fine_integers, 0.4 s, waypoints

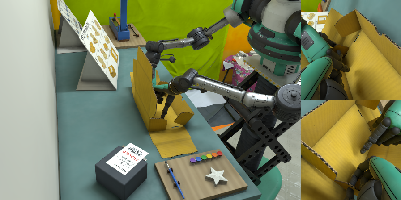R 578 -110 28, 33 -26 -91, 9 97 -24, 0, tips 18 36 106, 20 51 105, 6 45 62, -10 42 56, -22 41 51. L 553 33 45, 40 5 -91, -5 100 4, 63, tips 15 6 125, 15 -100 126, 6 -43 70, -10 -42 61, -22 -40 55. Base. Camera 866 864 689, -26 -79 -56, -96 29 4
57771,-10962,2842,663,27682,-3591,0,1821,3603,10633,1970,5102,10503,634,4529,6218,-1033,4242,5593,-2176,4136,5115,55307,3257,4489,-510,27224,665,6287,1502,643,12474,1494,-9993,12555,629,-4297,7010,-988,-4157,6108,-2182,-4028,5521,0,0,0

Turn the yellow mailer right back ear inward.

57747,-11141,2144,686,27756,-3680,0,1960,5303,9548,2205,4001,9969,633,4451,6293,-1049,4216,5592,-2103,4045,5183,54905,4004,8489,-2580,28459,-1194,4758,1500,-408,12420,1485,-8981,12488,628,-4274,7311,-986,-4029,6635,-2156,-3869,5936,-25,-5,-1
